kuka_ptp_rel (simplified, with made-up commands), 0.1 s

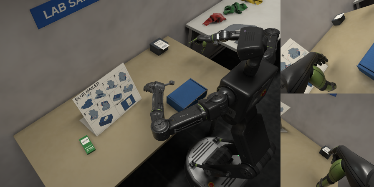R joints 67 73 -75 113 52 -27 45, 538 -253 1025, 35 29 -89, 88 23 42, 71, tips 15 -12 123, 15 104 124, 6 43 74, -10 40 66, -21 39 60. L joints 71 72 -79 119 60 -52 34, 471 263 971, 5 -2 -100, -94 34 -5, 75, tips 15 -2 125, 21 -92 126, 4 -91 126, -12 -92 122, -28 -94 108. Torso joints 456. Base. Camera -291 967 2186, 52 -40 -76, -67 -74 -7

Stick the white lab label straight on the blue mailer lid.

R: PTP_REL {A1 0.02, A2 -0.09, A3 -0.02, A4 -0.09, A5 0.03, A6 -0.02, A7 -0.04}
R: GRIP(70.5)
L: PTP_REL {A1 0.00, A2 -0.06, A3 -0.01, A4 -0.12, A5 0.05, A6 0.03, A7 -0.07}
L: GRIP(74.3)
